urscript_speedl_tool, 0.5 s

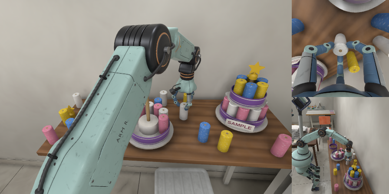R 160 469 626, 0 100 0, -15 0 99, 36, tips 0 -26 146, 23 13 146, -22 12 146. Base. Camera 559, -4 55 84, 100 7 0

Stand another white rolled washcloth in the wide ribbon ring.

speedl(in_tool([0.025, 0.005, -0.150, 0.00, 0.00, 0.29]), a=5)
rq_move(217)
set_thumb([0.000, 0.003, -0.002])
set_index([-0.003, -0.002, -0.002])
set_middle([0.003, -0.002, 0.000])
set_base([0.000, 0.000, 0.000])
